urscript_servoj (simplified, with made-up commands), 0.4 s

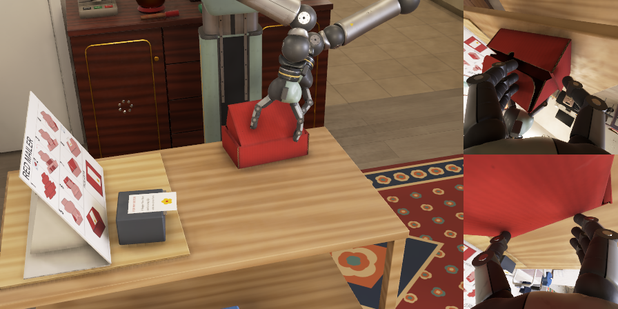R joints 100 -10 -122 67 -75 10 95, 587 -5 104, 14 -26 -96, 34 92 -20, 104, tips 0 -62 145, 23 61 147, 0 60 147, -23 60 147. L joints 47 60 -95 134 7 -44 3, 445 66 92, 63 -51 -59, 27 85 -45, 75, tips 0 47 145, 23 -45 146, 0 -46 147, -23 -47 147. Torso joints 730. Base. Camera 2075 -401 934, -85 15 -51, 19 98 -2
right: servoj([1.7423, -0.1689, -2.1297, 1.1696, -1.3172, 0.1803, 1.6509])
right: rq_move(44)
right: set_thumb([0.000, -0.062, 0.145])
right: set_index([0.023, 0.061, 0.147])
right: set_middle([0.000, 0.060, 0.147])
right: set_ring([-0.023, 0.060, 0.147])
left: servoj([0.8118, 1.0419, -1.6552, 2.3427, 0.1210, -0.7665, 0.0566])
left: rq_move(104)
left: set_thumb([0.000, 0.047, 0.145])
left: set_index([0.023, -0.045, 0.146])
left: set_middle([0.000, -0.046, 0.147])
left: set_ring([-0.023, -0.047, 0.147])
set_torso([0.730])
set_base([0.000, 0.000, 0.0000])

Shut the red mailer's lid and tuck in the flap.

right: servoj([1.7411, -0.1681, -2.1293, 1.1694, -1.3159, 0.1799, 1.6522])
right: rq_move(43)
right: set_thumb([0.000, -0.062, 0.144])
right: set_index([0.023, 0.060, 0.147])
left: servoj([0.7284, 1.0141, -1.6772, 2.3008, 0.3649, -0.7306, -0.2076])
left: rq_move(103)
left: set_middle([0.000, -0.045, 0.147])
left: set_ring([-0.023, -0.043, 0.147])
